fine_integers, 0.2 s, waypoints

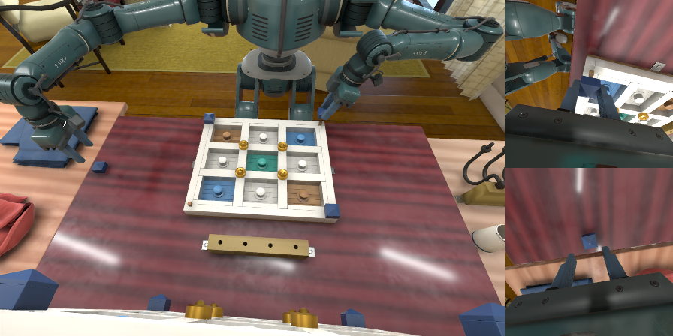R 492 -547 95, 0 0 -100, 100 6 0, 47. L 306 148 99, 0 -30 -95, 100 0 0, 31. Base. Camera 844 -32 599, -54 -5 -84, -7 100 -2
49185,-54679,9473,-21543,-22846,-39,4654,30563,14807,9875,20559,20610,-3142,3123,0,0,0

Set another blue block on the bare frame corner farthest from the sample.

49275,-54665,9400,-21525,-22835,-9,4654,30659,14804,9837,20572,20623,-3177,133,253,0,1
